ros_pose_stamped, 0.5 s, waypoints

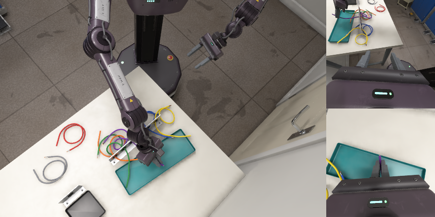R 779 -92 70, 47 36 -81, 70 -70 10, 4. L 369 125 187, 25 -75 -61, -95 -32 0, 60. Camera 894 -195 1136, -31 14 -94, 17 98 9
right_pose: {position: {x: 0.7788, y: -0.0919, z: 0.0698}, orientation: {x: -0.872, y: -0.377, z: -0.302, w: 0.076}}
right_gripper: {position: 0.0043}
left_pose: {position: {x: 0.3687, y: 0.1249, z: 0.1874}, orientation: {x: 0.728, y: -0.526, z: 0.358, w: 0.257}}
left_gripper: {position: 0.0597}

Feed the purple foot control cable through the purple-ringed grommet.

right_pose: {position: {x: 0.7887, y: -0.0812, z: 0.0697}, orientation: {x: -0.851, y: -0.391, z: -0.335, w: 0.102}}
right_gripper: {position: 0.0001}
left_pose: {position: {x: 0.3690, y: 0.1251, z: 0.1872}, orientation: {x: 0.728, y: -0.526, z: 0.358, w: 0.257}}
